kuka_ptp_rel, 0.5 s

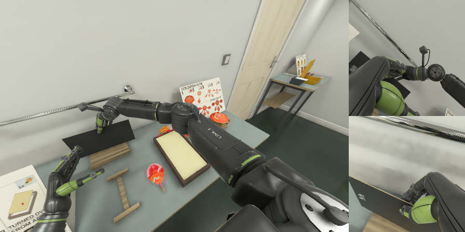R joints 86 4 -89 52 75 -45 59, 664 99 181, -4 46 -88, 100 8 0, 0, tips 15 42 124, 21 55 125, 4 54 125, -12 52 121, -27 52 109. L joints -13 15 -6 133 49 -14 49, 423 108 255, 47 -88 10, -83 -48 -29, 96, tips 15 12 123, 21 -106 124, 4 -106 125, -13 -107 122, -28 -104 102. Torso joints 381. Base. Camera 100 -39 604, 70 -38 -60, -47 -88 0

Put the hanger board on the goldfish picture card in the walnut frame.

R: PTP_REL {A1 5.74, A2 15.02, A3 -0.11, A4 27.37, A5 -7.68, A6 -10.26, A7 28.50}
R: SET_thumb({thumb_x -0.2, thumb_y -0.9, thumb_z 0.9})
R: SET_index({index_x 0.3, index_y -1.1, index_z 0.1})
R: SET_ring({ring_x -0.3, ring_y 1.2, ring_z -0.1})
L: PTP_REL {A1 0.31, A2 -0.59, A3 0.44, A4 0.38, A5 -0.34, A6 -1.07, A7 0.32}
SET_torso({t1 -3.4})
